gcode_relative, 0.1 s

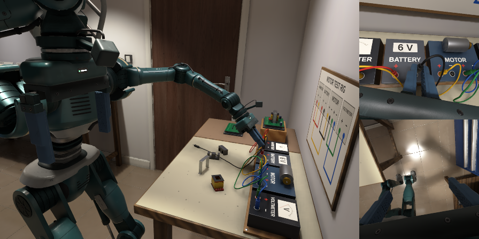R 375 -314 357, 0 0 -100, 0 -100 0, 110. L 657 318 127, 68 -16 -72, -23 -97 0, 10. Base. Camera 639 -561 500, -34 88 -32, 93 36 1

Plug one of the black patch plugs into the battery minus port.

T2 G91 G1 X0.4 Y-0.5 Z-3.8 A0.0 B0.0 C0.0 S0.0
